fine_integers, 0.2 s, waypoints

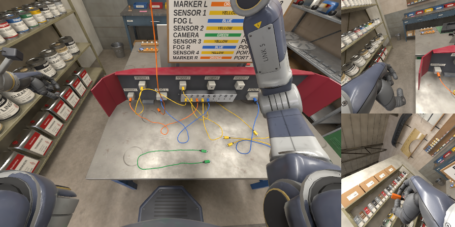R 495 61 1479, -10 99 12, 95 6 29, 2, tips 17 34 106, 19 57 108, 7 45 62, -10 44 56, -22 42 51. L 473 447 1104, 19 -33 -93, -87 -50 0, 15, tips 18 -26 106, 17 -69 107, 6 -44 74, -10 -41 66, -22 -40 59. Base. Head 0 52. Camera 109 1 1435, 61 0 -79, 0 -100 0
49527,6126,147930,-8909,-13511,-14173,190,1710,3398,10613,1863,5669,10818,670,4508,6229,-1005,4352,5567,-2193,4187,5055,47328,44686,110384,25196,-14543,4915,1521,1762,-2584,10604,1730,-6858,10749,629,-4352,7430,-992,-4059,6614,-2159,-3955,5928,0,0,0,-18,9081

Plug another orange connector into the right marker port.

50003,6767,151353,-7817,-12999,-14464,0,2014,5334,9476,2265,3682,9468,671,4516,6230,-1019,4378,5549,-2131,4108,5086,47305,44681,110347,25192,-14550,4931,1516,1756,-2580,10604,1718,-6926,10756,629,-4354,7441,-1003,-4066,6551,-2117,-3958,5910,5,6,0,-47,9073
